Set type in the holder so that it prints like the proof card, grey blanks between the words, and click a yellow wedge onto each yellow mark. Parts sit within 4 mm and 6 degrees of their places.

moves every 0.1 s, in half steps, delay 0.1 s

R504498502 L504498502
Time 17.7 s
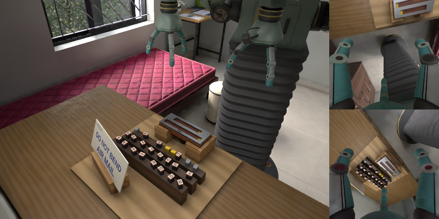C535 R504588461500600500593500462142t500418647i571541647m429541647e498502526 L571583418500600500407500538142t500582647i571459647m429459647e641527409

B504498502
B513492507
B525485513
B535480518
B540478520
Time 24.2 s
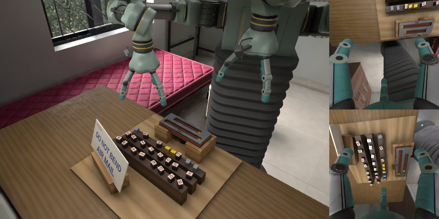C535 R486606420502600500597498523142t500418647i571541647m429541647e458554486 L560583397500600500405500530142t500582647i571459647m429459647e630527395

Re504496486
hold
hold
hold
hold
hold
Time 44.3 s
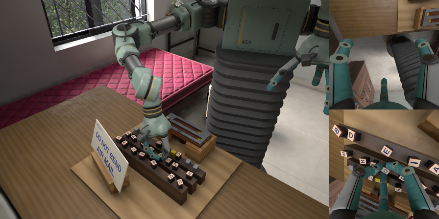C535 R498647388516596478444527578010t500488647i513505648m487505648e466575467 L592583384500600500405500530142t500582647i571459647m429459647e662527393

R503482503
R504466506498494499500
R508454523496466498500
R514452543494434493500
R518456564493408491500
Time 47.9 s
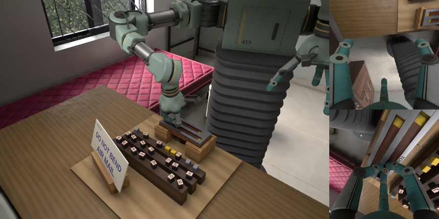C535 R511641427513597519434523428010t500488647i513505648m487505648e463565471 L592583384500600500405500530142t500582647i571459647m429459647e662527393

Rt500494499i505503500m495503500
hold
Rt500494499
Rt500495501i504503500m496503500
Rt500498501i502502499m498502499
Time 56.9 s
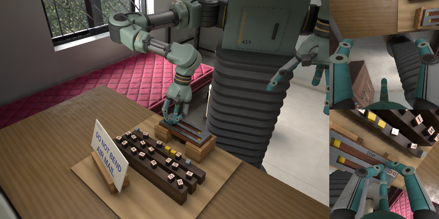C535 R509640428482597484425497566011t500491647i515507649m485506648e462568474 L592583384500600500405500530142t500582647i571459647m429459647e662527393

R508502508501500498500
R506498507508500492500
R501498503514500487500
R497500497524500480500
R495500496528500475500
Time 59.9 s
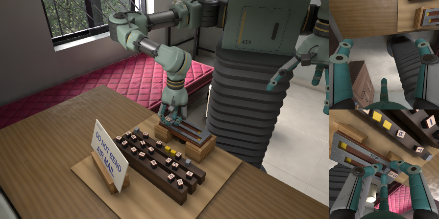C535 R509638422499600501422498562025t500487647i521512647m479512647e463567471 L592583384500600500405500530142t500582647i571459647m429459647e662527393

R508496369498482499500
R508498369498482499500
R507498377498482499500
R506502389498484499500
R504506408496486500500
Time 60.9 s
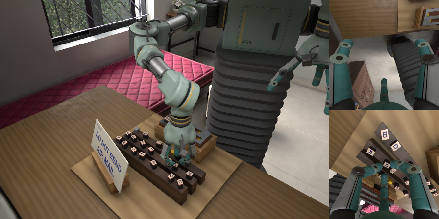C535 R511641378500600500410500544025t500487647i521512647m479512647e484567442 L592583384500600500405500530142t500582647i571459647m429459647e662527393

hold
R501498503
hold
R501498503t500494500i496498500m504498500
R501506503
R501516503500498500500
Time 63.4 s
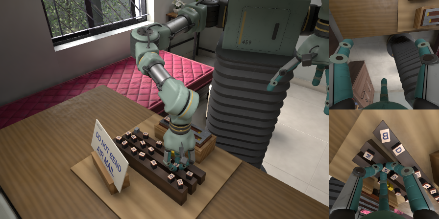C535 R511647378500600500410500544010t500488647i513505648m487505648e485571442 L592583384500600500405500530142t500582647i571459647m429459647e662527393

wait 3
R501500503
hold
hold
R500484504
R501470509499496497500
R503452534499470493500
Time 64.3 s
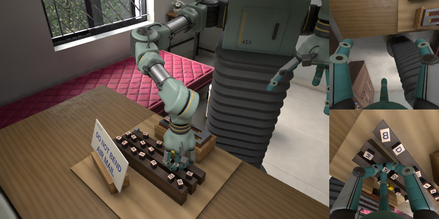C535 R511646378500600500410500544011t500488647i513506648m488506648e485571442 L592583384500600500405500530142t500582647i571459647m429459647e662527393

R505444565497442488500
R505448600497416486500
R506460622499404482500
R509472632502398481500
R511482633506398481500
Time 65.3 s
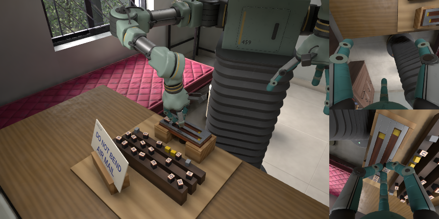C535 R514635421516598515428522434011t500488647i513506648m488506648e465561467 L592583384500600500405500530142t500582647i571459647m429459647e662527393

R503516519
R502512505503496499500
hold
hold
hold
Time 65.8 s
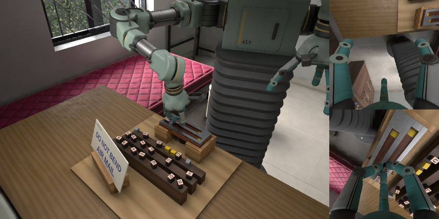C535 R514638424516597519436525427011t500488647i513506648m488506648e464562468 L592583384500600500405500530142t500582647i571459647m429459647e662527393

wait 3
R502496501
hold
hold
R502504501
R503508499502498501500
R499510497
R496504494499498502500
R499500497492500508500
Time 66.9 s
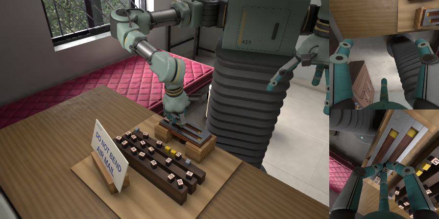C535 R514639424515597520436525427011t500488647i513506648m488506648e465563467 L592583384500600500405500530142t500582647i571459647m429459647e662527393

R503498503484500513500
R507500509475500522500
R510502513469500526500
R511504511475500522500
R508506506
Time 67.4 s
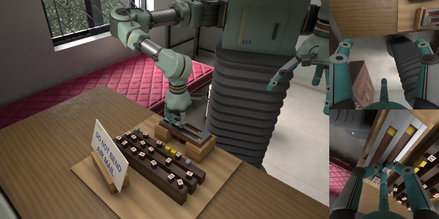C535 R514640424504600507435508425011t500488647i513506648m488506648e464562468 L592583384500600500405500530142t500582647i571459647m429459647e662527393

R506506502
hold
hold
hold
hold
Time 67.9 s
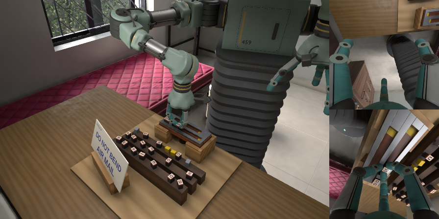C535 R515641424499600501434500424011t500488647i513506648m488506648e465562467 L592583384500600500405500530142t500582647i571459647m429459647e662527393

Rt500495500i504503500m495503500
R501496503
Ri505502500
Ri504502499m497502500
Ri504503499m499501499
Ri502503499m500501499
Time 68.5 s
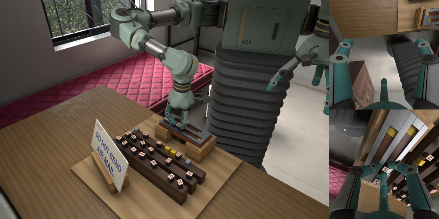C535 R515641424499600502434501424021t500483647i518508648m483508648e464562468 L592583384500600500405500530142t500582647i571459647m429459647e662527393

Ri501502500
hold
hold
R499484502
R495472496
R488470462500498500500
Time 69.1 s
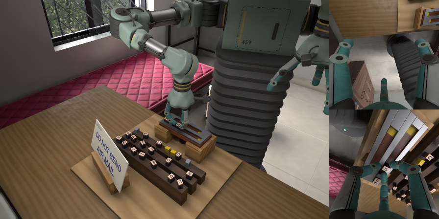C535 R515640424499600502434501424023t500483647i520511647m483509647e464562468 L592583384500600500405500530142t500582647i571459647m429459647e662527393

R482480420498496499500
R475490385498494499500
R471496370498494499500
R473500371498494499500
R474502382498494499500
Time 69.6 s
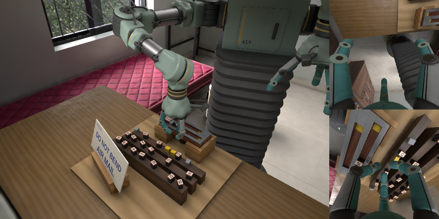C535 R509637404500600501437501422023t500483647i520511647m483509647e469559460 L592583384500600500405500530142t500582647i571459647m429459647e662527393

R480506404
R484510426497496501500
R490516457
R495516481
R499512497
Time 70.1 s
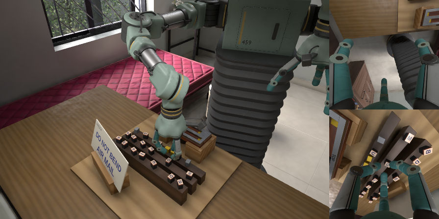C535 R505640386500600501440501420023t500483647i520511647m483509647e478561448 L592583384500600500405500530142t500582647i571459647m429459647e662527393

R501504503498500499500
R501500503
hold
hold
R502506501500496500500t500497500i497499500
R502516501500494500500
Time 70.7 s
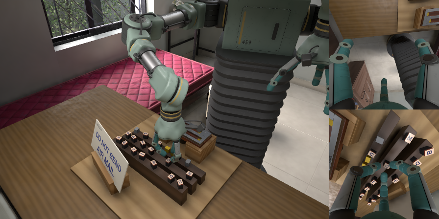C535 R505641385500600500440500420023t500483647i520511647m483509647e478562448 L592583384500600500405500530142t500582647i571459647m429459647e662527393

R504522502
R504522502499496502500
R503516503
R501512503
hold
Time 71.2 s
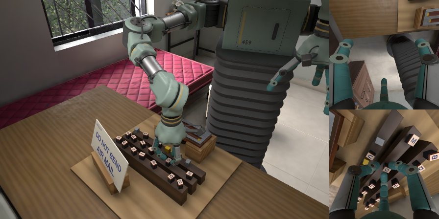C535 R505646385500600500442500418023t500480647i517510647m483509647e479565447 L592583384500600500405500530142t500582647i571459647m429459647e662527393

hold
hold
Rt500507500i496497500m505498500
hold
Rt500507500i495497500m505497500
Ri494497499m506496499
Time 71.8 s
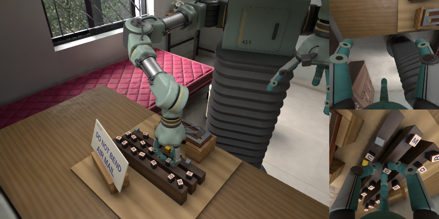C535 R505647385500600500442500418016t500485647i515508647m486508647e479566447 L592583384500600500405500530142t500582647i571459647m429459647e662527393

Rm506496498
Ri493498499m508497498
hold
Ri492499498
Rm507499497
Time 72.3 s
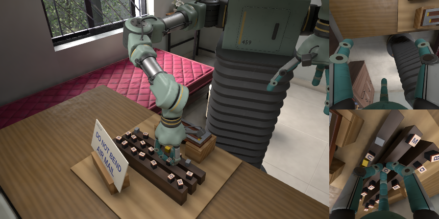C535 R505647385500600500442500418010t500488647i513506648m488505648e479566447 L592583384500600500405500530142t500582647i571459647m429459647e662527393

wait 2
R503484503
R505468509501500498500
R515448530506502496500
R529438560512504492500
R543444592517506490500
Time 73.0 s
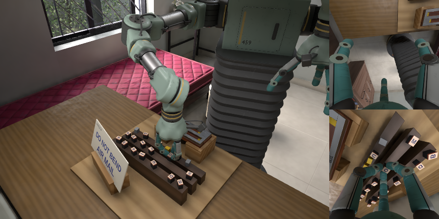C535 R507641388501600502442502419010t500488647i513506649m488505648e478563448 L592583384500600500405500530142t500582647i571459647m429459647e662527393

R552458612519506486500
R553476616519506486500
R551488609519506486500
R542498590516506487500
R534506569513504490500
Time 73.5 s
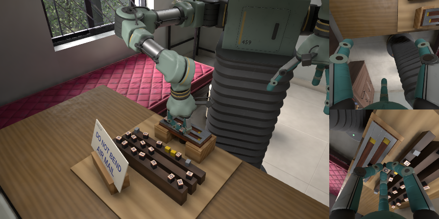C535 R518634411511598514439518423010t500488647i513506649m488505648e471559457 L592583384500600500405500530142t500582647i571459647m429459647e662527393

R521512544509502495500
R511516520
R504512506503500499500
hold
hold
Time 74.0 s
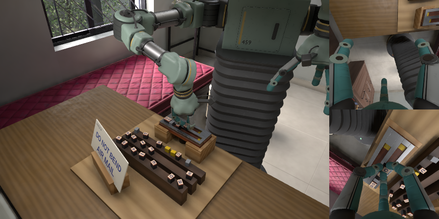C535 R521637418515597519439524425010t500488647i513506649m488505648e469562460 L592583384500600500405500530142t500582647i571459647m429459647e662527393

hold
R502504501
R500510500501498498500
R497510497
R495504496498498499500
R499498497491500505500
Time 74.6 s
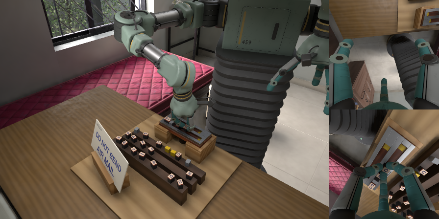C535 R521639418515597520440525424010t500488647i513506649m488505648e469563459 L592583384500600500405500530142t500582647i571459647m429459647e662527393

R503498503484500513500
R507500509475500524500
R508502512470500529500
R509504510475500522500
R508506506
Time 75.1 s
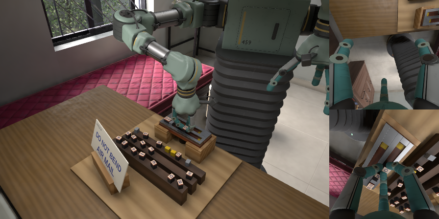C535 R521640418504600507438508422010t500488647i513506649m488505648e469562460 L592583384500600500405500530142t500582647i571459647m429459647e662527393

R505506504497500503500
hold
hold
hold
hold
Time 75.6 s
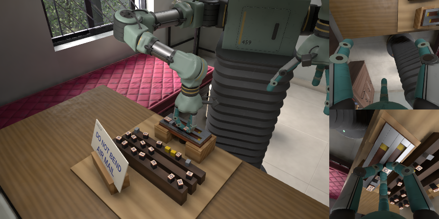C535 R521641419499600502438501422010t500488647i513506649m488505648e469562460 L592583384500600500405500530142t500582647i571459647m429459647e662527393

Rt500494500i504503500m495503500
hold
Rt500494500i504502500
Ri505503500
Ri503502499m500501499
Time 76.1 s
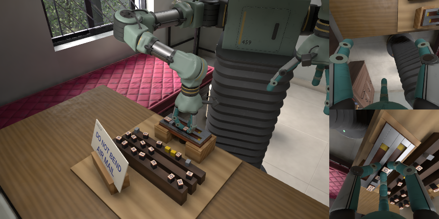C535 R521641419499600502438501422020t500482647i516509648m483507648e469562460 L592583384500600500405500530142t500582647i571459647m429459647e662527393

Ri502502499
Ri501501499m500501499
Rm500501500
Rm500501500
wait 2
R498484504
R493472506500506500500
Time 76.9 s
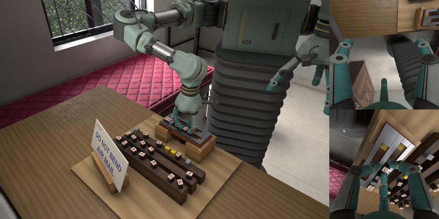C535 R521641419499600502438501422024t500481647i520511647m484509647e469562460 L592583384500600500405500530142t500582647i571459647m429459647e662527393

R482472506500534500500
R474480504500566500500
R465490500500594500500
R457494499500606500500
R451498498499612502500
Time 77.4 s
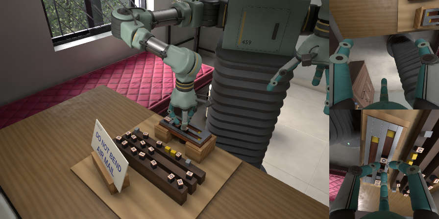C535 R516637419500600502412501453024t500481647i520511647m484509647e466561464 L592583384500600500405500530142t500582647i571459647m429459647e662527393

R447498501499612502500
R446498499497614501500
R445498501497612501500
R444500498499612502500
R444500498500612500500
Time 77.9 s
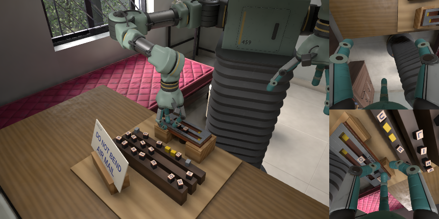C535 R504637418501600500407501537024t500481647i520511647m484509647e462566473 L592583384500600500405500530142t500582647i571459647m429459647e662527393

R446502499500614500500
R446502499499614502500
R445504501501614503500
R448506500499612502500
R452508499499606502500
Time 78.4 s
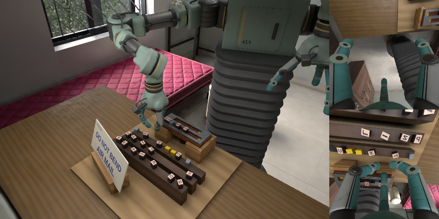C535 R491638418501600500468500595024t500481647i520511647m484509647e460569480 L592583384500600500405500530142t500582647i571459647m429459647e662527393

R459510500500596500500
R468514499500580500500
R476518501500562500500
R485518500499538502500
R495518502
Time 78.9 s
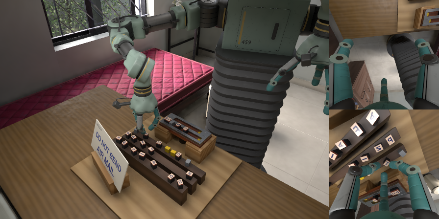C535 R483642417501600500531500595024t500481647i520511647m484509647e459573484 L592583384500600500405500530142t500582647i571459647m429459647e662527393

R502512501
hold
hold
hold
Rt500507501m497502500
hold
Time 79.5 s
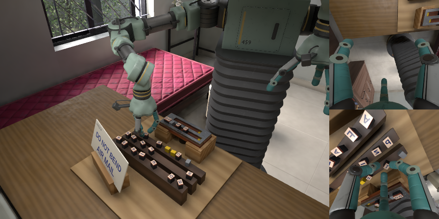C535 R482645417500600499535501594024t500481647i520511647m483509647e459575484 L592583384500600500405500530142t500582647i571459647m429459647e662527393

Rt500508500
Rt500504499
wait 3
R501496503
hold
hold
